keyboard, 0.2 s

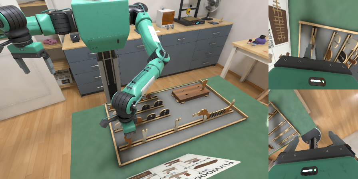R -427 297 503, 0 100 1, -100 0 7, 110. L -49 557 348, 0 100 0, -32 0 95, 16. Base. Camera 687, -2 64 77, 100 3 0

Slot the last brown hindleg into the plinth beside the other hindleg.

L> f15 w1
